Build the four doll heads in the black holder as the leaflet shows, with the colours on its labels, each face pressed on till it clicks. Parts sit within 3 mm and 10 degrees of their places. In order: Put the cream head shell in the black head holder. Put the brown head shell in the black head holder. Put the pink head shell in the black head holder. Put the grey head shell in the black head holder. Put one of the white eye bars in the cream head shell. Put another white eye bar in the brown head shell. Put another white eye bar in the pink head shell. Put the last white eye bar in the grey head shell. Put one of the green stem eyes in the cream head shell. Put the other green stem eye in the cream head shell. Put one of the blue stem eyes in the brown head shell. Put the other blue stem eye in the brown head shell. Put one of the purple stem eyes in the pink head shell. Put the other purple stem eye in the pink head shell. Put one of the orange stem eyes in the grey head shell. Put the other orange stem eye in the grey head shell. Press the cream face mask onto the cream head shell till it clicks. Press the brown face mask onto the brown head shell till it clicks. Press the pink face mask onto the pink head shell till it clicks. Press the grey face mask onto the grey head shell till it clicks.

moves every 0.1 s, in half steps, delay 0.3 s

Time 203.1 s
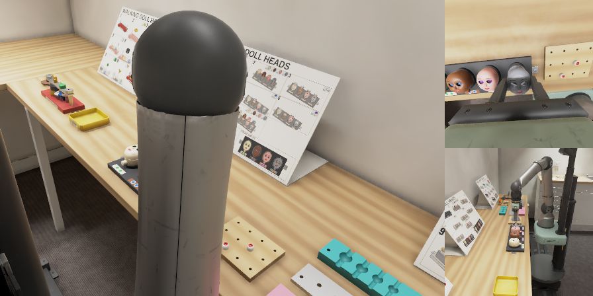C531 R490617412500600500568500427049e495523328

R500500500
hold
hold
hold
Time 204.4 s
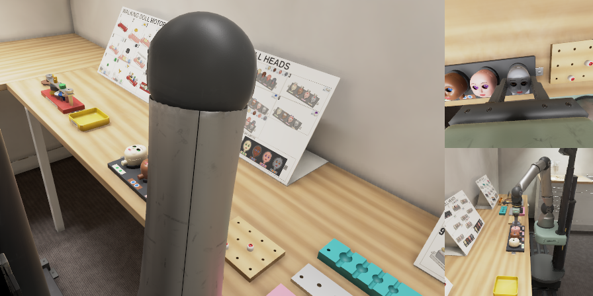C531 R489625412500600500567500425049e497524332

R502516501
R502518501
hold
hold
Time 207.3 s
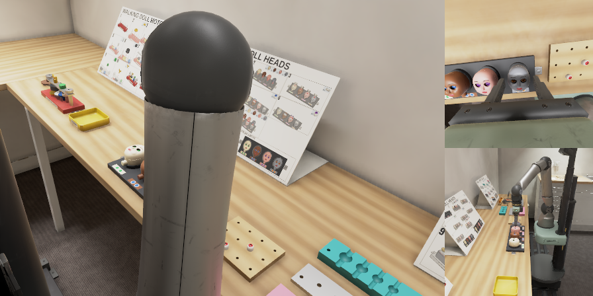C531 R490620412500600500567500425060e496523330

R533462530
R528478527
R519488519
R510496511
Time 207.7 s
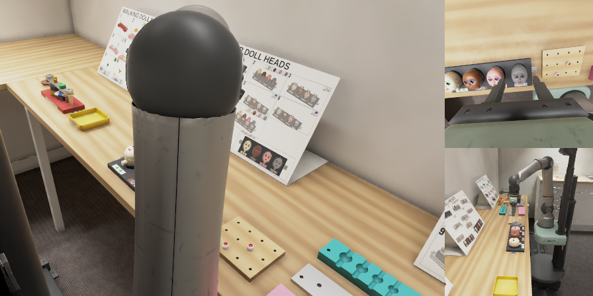C531 R494605416500600500567500425060e495523328

hold
hold
R500500500
hold
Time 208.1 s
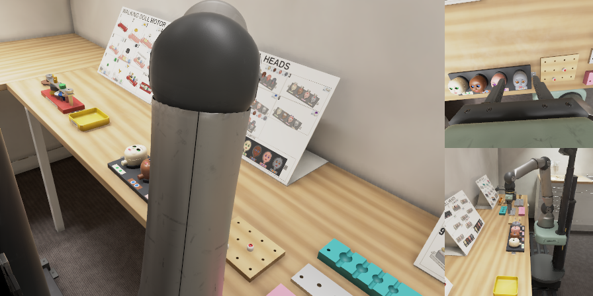C531 R499601420500600500567500425060e498524331

hold
hold
hold
hold
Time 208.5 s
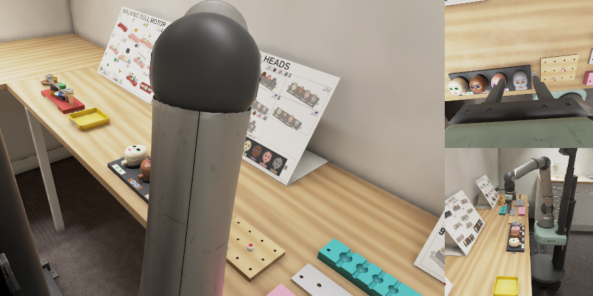C531 R499601420500600500567500425060e498524331

hold
hold
hold
hold
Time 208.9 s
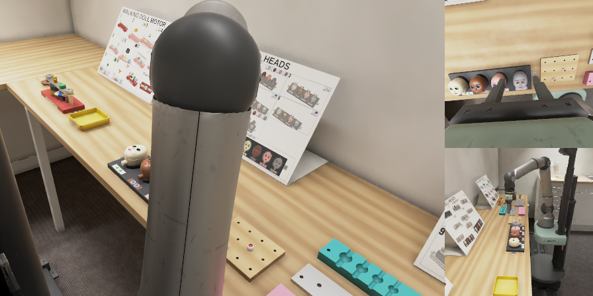C531 R499601420500600500567500425060e498524331

done
